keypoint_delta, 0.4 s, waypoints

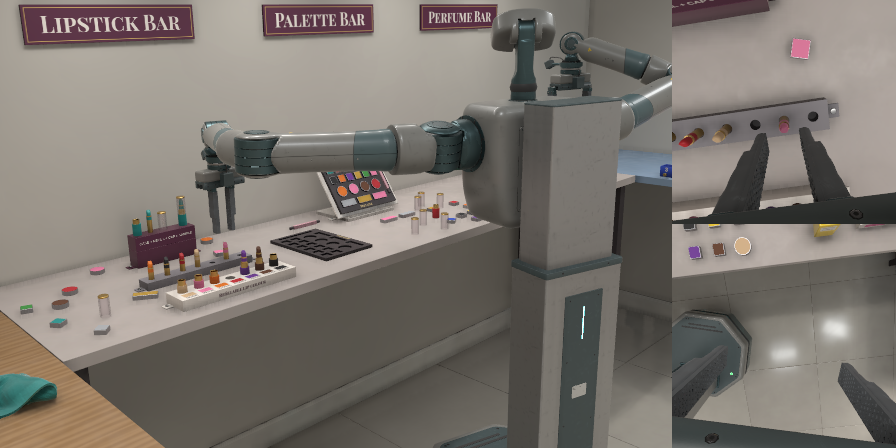R 734 313 2262, 0 100 0, 89 0 45, 128. L -328 508 1883, 0 100 0, 75 0 67, 36. Base. Camera 622, -1 26 97, 100 3 0

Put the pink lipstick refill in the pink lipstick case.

R500500500 L500560500500501501500501501 B500500500
